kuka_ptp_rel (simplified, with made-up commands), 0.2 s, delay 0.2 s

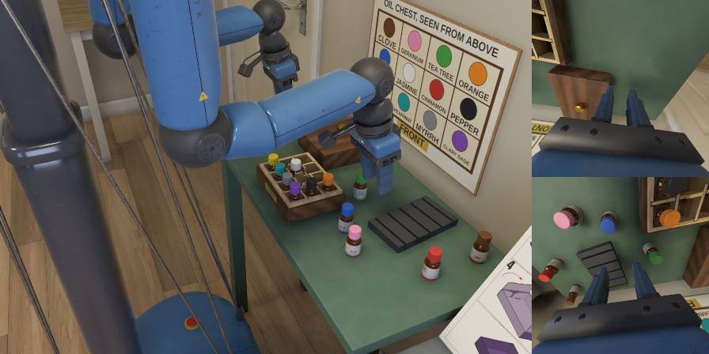R joints -11 -5 101 -2 -84 11, 443 -155 104, 21 0 -98, 0 100 1, 42. L joints -3 -12 108 -1 -84 4, 409 199 112, 21 0 -98, -1 100 0, 25. Torso joints 831. Base. Camera -34 -762 657, 30 75 -59, 92 -38 -1

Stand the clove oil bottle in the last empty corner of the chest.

R: PTP_REL {A1 6.97, A2 5.43, A3 -6.56, A4 1.48, A5 1.08, A6 -7.02}
